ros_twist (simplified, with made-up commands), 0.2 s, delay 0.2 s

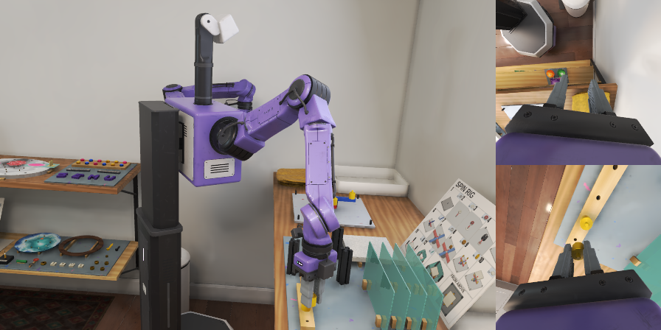R 63 -684 79, 0 0 -100, 99 14 0, 22. L 389 345 231, 0 0 -100, 71 70 0, 40. Base. Camera -494 -1383 666, 45 85 -29, 89 -45 5

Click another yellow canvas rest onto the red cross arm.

right_twist: {linear: {x: 0.192, y: 0.108, z: 0.093}, angular: {x: 0.01, y: -0.02, z: 0.12}}
right_gripper: {position: 0.000}
left_twist: {linear: {x: 0.000, y: 0.000, z: 0.000}, angular: {x: 0.00, y: 0.00, z: 0.00}}
left_gripper: {position: 0.040}
cmd_vel: {linear: {x: 0.000, y: 0.000}, angular: {z: 0.00}}
